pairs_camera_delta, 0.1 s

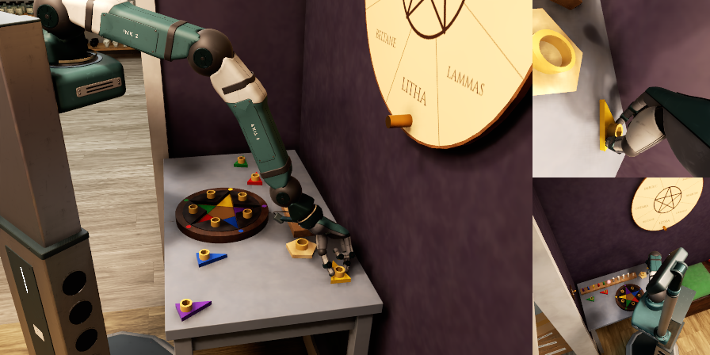R 178 222 1209, 17 98 -5, 91 -13 39, 13, tips 16 26 125, 15 65 126, 6 43 74. Base. Camera 782, 1 -89 -46

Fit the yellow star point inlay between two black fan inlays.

position x=+0 y=+0 z=+0 grip=-13 thumb thumb_x=+0 thumb_y=+8 thumb_z=-2 index index_x=+1 index_y=-9 index_z=-3 middle middle_x=+0 middle_y=+0 middle_z=-3 | base forward=+0 left=+0 turn_left=+0.0
